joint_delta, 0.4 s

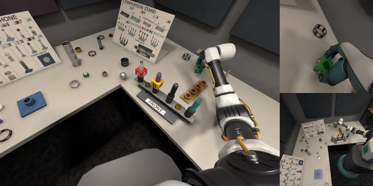R joints 34 46 75 31 -70 16, 547 -595 28, 0 -1 -100, 89 -46 1, 44, tips 15 17 124, 24 76 126, 7 76 125, -10 40 66, -22 39 60. Torso joints 255. Base. Head -18 48. Camera 120 -30 542, 55 -20 -81, -31 -95 3

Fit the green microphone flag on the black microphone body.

R500500500500500500480t500505500i500493500m500493500r500500500l501500500 B500500500
